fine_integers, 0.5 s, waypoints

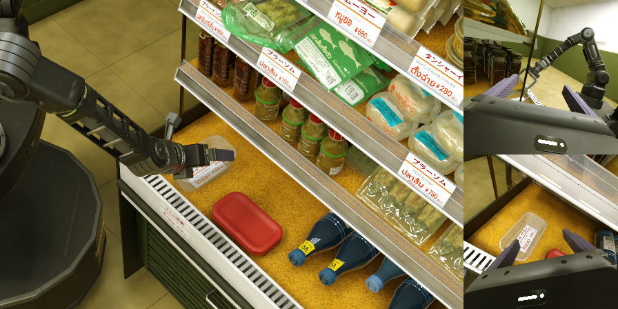R 576 -101 119, 46 58 -67, 87 -15 46, 105. L 439 220 335, 11 -99 -11, -99 -11 5, 110. Camera 568 -1169 1392, 4 65 -76, 100 3 8
57586,-10052,11865,-19618,-19823,-12285,10539,43939,21980,33491,13995,-11945,11944,11000

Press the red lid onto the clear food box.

60117,-12364,10691,-25227,-13211,-13113,10839,43946,21989,33485,13999,-11956,11948,11000
